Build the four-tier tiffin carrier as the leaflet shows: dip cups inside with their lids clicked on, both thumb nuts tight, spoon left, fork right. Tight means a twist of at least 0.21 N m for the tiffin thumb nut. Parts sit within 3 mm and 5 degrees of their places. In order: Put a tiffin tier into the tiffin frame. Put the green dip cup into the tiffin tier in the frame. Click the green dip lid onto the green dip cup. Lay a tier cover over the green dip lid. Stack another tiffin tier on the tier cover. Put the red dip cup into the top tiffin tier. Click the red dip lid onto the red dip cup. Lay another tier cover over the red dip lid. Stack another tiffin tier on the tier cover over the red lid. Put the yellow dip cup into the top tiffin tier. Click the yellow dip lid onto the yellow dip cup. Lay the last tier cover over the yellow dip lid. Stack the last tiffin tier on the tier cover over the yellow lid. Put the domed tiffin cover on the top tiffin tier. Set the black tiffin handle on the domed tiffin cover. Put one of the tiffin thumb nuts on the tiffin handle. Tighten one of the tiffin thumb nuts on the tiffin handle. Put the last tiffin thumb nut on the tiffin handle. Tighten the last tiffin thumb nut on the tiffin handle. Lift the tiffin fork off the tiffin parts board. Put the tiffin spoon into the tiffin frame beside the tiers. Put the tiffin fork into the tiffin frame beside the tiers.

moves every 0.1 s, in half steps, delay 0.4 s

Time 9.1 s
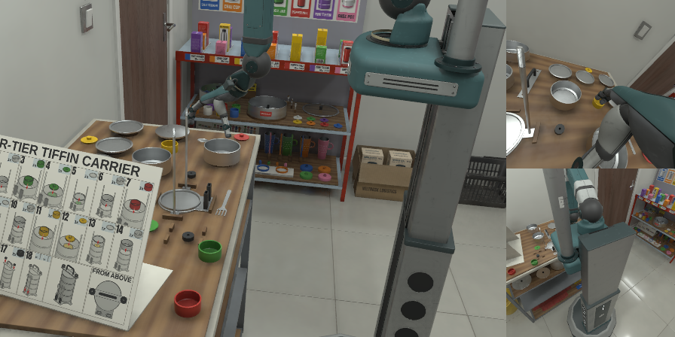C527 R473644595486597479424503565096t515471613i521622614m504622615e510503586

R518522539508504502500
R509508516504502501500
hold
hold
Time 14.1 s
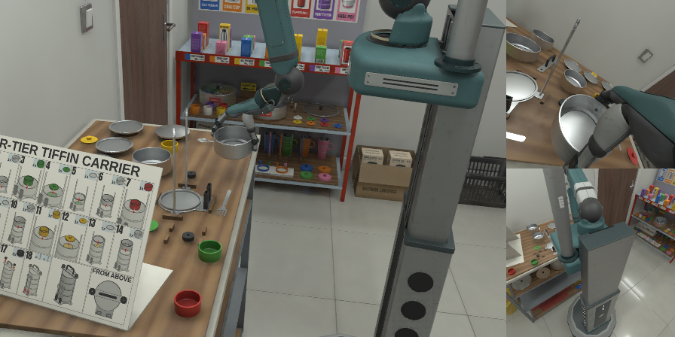C527 R492646585486599499409488539096t515483619i522610621m504603626e506512585

R438512409493478503500
R421538432490488500500
R414556453488496497500
R420564471489502496500
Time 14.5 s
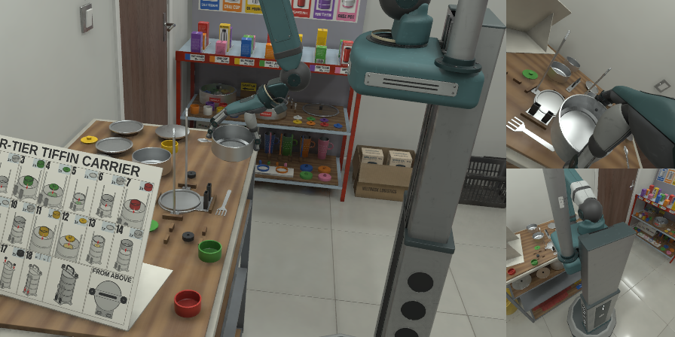C527 R489639566484599499403484517096t515483619i522610621m504603626e504507572

R428562483489506496500
R442554492491508496500
R454546496493506496500
R461540500495506497500t500504501i499491503m500490501
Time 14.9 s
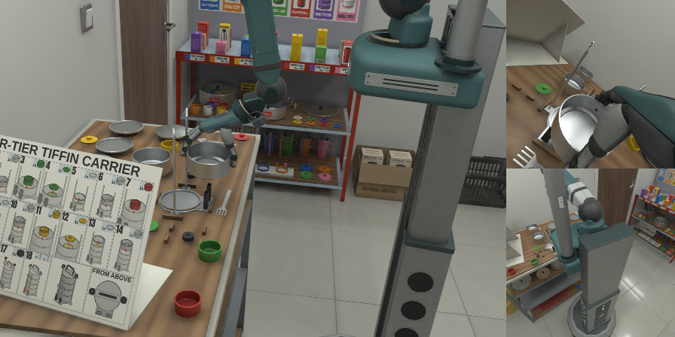C527 R474648554485598491402486511096t515483619i522610621m504603626e502511560

R467536501497504497500
R481522502498504498500
R493508503
hold
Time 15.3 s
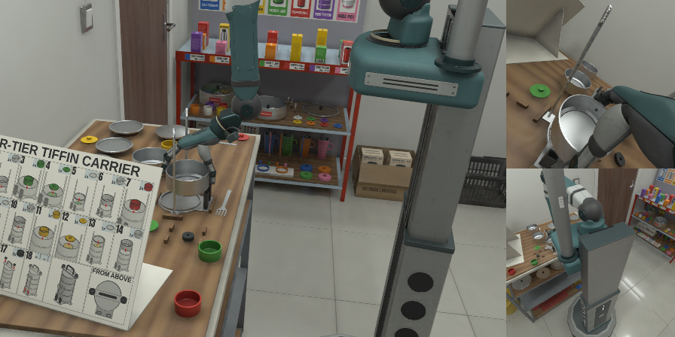C527 R462659552488598486402490516096t515483619i522609621m504603626e499521558

hold
R500498500
hold
hold
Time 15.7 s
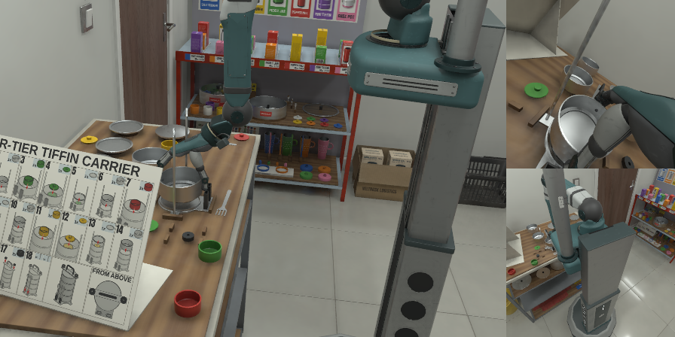C527 R459663552489598485402492518096t516483619i521609622m504602626e498526558

hold
R500506500497502503500
R500512500494506507500
R500518500495506505500t498504501m501491500
R500520500497504503500
